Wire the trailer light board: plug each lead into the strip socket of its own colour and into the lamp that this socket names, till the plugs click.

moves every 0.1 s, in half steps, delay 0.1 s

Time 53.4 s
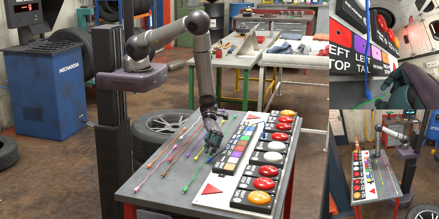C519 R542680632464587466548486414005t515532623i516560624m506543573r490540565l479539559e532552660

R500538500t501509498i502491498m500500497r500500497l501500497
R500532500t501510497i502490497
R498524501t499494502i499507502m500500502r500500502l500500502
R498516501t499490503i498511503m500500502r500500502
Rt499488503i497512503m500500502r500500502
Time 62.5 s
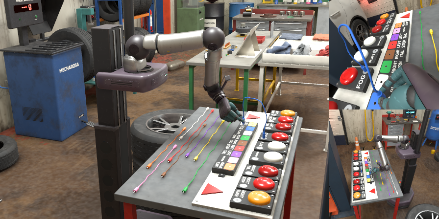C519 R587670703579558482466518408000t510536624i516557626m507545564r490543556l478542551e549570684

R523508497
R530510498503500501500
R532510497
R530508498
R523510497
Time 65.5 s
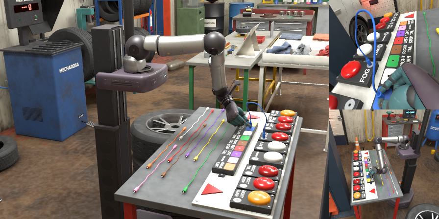C519 R596677702572566479464510407004t510532624i516558626m507545563r489543556l478542551e550575686

R502490499498500526500t504492500i499509500m500500504r501497503l501497503
R502490499496500527500t504497500m500499504r500498506l500499504
R502492499496500527500i500501500m500499507r500499504l501499506
R500486500496500522500m499500504l501499505
R500476500m499501504r500501504
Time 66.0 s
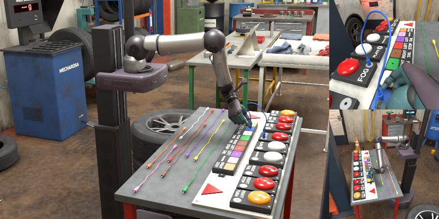C519 R596676702559577478463501407013t514527624i515566626m507544570r490540562l478539557e550573687

R498474501m500500502l500500502
R499480498m500500502r500500502
Rm500500502r500500502l500500501
Rm500500502
R497498499r500500501
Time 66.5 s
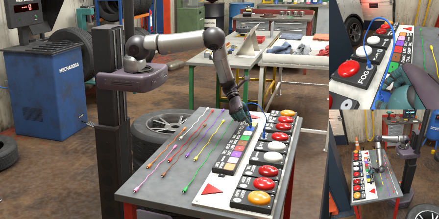C519 R597673702557579477463500407013t514527624i515566626m506544574r490541566l478539560e550571686

hold
Rt500505500i500494500
R496498502
R497498504t501505500i501493500
Rt501504500i501493500
Rt501504500i501494500
Rt500504500i501493499
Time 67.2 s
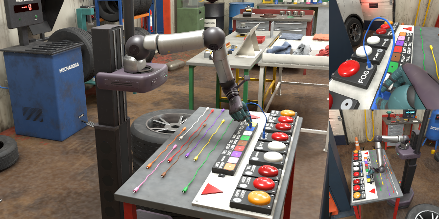C519 R596672703557579477463500407002t515534624i516557626m506544574r490541566l478539560e550571687

Rt500504500i500498499
Rt500501500i500496499
Rt500506498i501492497m500500499r500500499l501500499
R497500499t501511496i503486495m500500497r500500497l501500497
R496502497t501514495i503484494
R496506497498500501500t501514495i502484494m500500497r500500497l501500497
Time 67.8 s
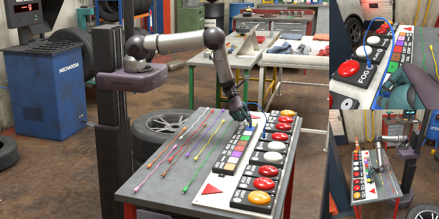C519 R596673703557579477463500407000t515536624i517554626m506544572r490541564l479539558e550571687

R497510499496500502500t501509497i501489496m500500497r500500497l501501497
R498514501495500503500t501508498i502490497m500500497
R498518501495500503500t500510497i502489496m500500497r500500497l500500498
R498522501495500503500t500512496i502488495m500500497l500500498
R498522501t500514496i502486495m500500497r500501497l500500498
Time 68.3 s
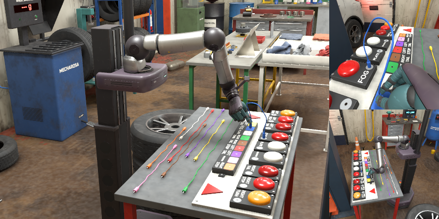C519 R596674703557578474463496407000t516536624i517553626m506544567r490541560l479540554e551572689

R498520501497500504500t500513496i502487495m500500497l500501498
R498518501499500503500t499507498i501491497l500501499
Rm500500501r500501501l500501501
Rm500500502r500500502l500500502
hold
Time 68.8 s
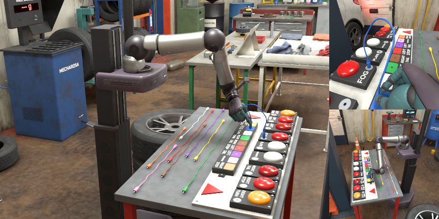C519 R596674703556578472463494407000t518536624i517554626m506544565r490542558l478541553e551573690

Rm500500502
R498510501504500503500t498506498i500493497m500500502r500500501l501500501
R498498501507500501500t497500499i499500499m500500504r500500502l501499502
R497492499509500500500t497494500i498509500m500500506r500500504l500498503
R497492499510500497500t498492501i499511500m500500506l500498503
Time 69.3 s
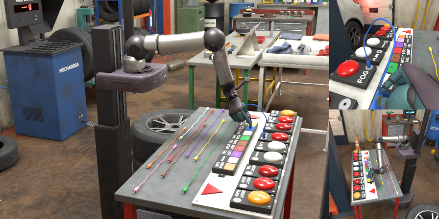C519 R596674703556579474463496407000t516535624i516556626m506544570r490541562l479539556e551572689

R497494499507500496500t499491501i499511500m500499503r499500503l500499503
R496494497505500497500t499496500m500500502
R489490501t500499500i500502500r500500502
R476480506l500501501
R460464514r500499501
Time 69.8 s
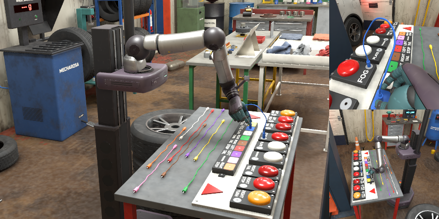C519 R595672703557579477463500407013t515528625i516566626m507544575r490541565l479539559e550570687

R445444519r500499501
R434432525e488454490
R424430527
R424440527
R430454525
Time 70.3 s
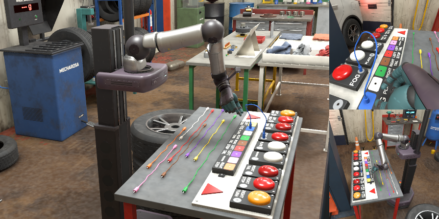C519 R583661708557579477463500407012t515528625i516566626m507544575r490540566l478539559e548561685

R446472521
R465486511
hold
hold
hold
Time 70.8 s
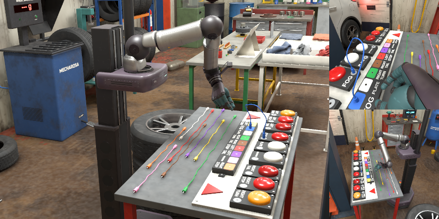C519 R576657711557579477463500407012t515528625i516566626m507544575r490540566l478539559e547559686

R498498510505506502500
R499498521512512505500
R500498531520520508500
R503498537528526510500
R504500543533530512500
R508502547534532514500
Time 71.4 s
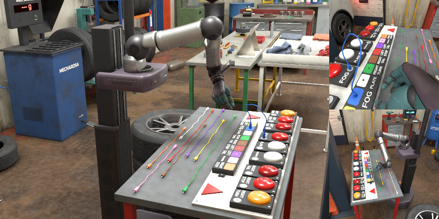C519 R576657716551584480453508412012t515528625i516566626m507544575r490540566l478539559e547560684

R510506551534532514500
R512508554534532514500
R513510556536532513500
R514512558536532513500
R515514560536532513500e506550490
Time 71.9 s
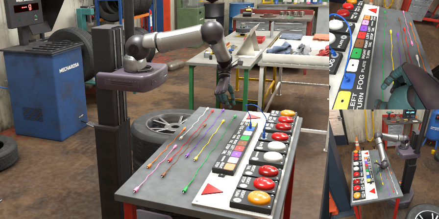C519 R578659727539591491433522429012t515528625i516566626m507544575r490540566l478539559e548566682

R515516560535532516500e507550496
R517518559535532516500e506556495
R518518561534532514500
R518522561536532513500
R517522559536532513500
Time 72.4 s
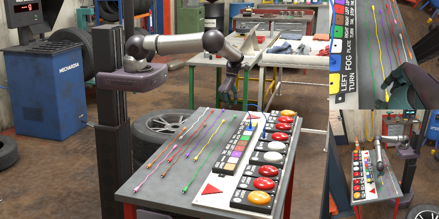C519 R582663740529596506417528452012t515528625i516566626m507544575r490540566l478539559e549576682

R517524556536532513500
R517524552534532514500
R517526550534532514500
R514528549534534514500
R512528546536534513500
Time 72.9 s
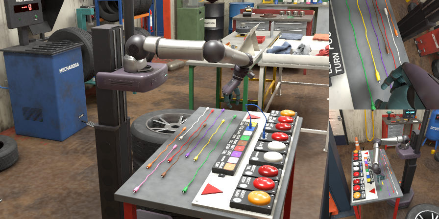C519 R585668752523595523406527479012t515528625i516566626m507544575r490540566l478539559e549587682

R512528541536534513500
R511528535536532513500
R511530530534532514500
R508530525534532514500
R506530520533532512500
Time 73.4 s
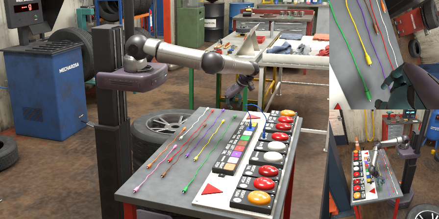C519 R588674760521589540402519507012t515528625i516566626m507544575r490540566l478539559e547599679

R502530513528526510500
R501526506522520507500
R499518503513512504500
hold
R497502499
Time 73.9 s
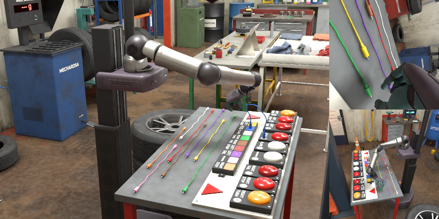C519 R589679763522584550404511525012t515528625i516566626m507544575r490540566l478539559e543608676

hold
hold
hold
Re505486502
Re511470503
R497498499503502501500e510472502
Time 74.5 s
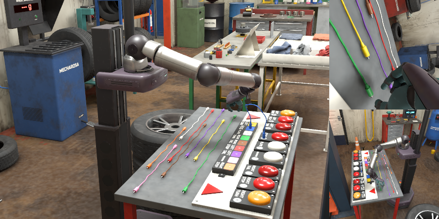C519 R589680763522583551404510525012t515528625i516566626m507544575r490540566l478539559e543606676

R498502496509504504500e504490500
R498508496516510510500
R496514493523516515500
R496518493527520518500
R496524493531522520500
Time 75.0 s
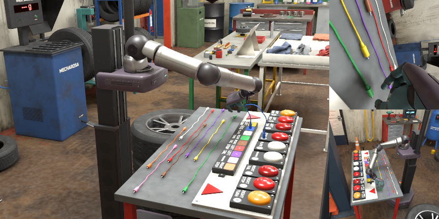C519 R589681763521579558406501533012t515528625i516566626m507544575r490540566l478539559e542609674

R496528493530520519500
R495532496523516515500
R496532497515510508500
R497526499
R497516499
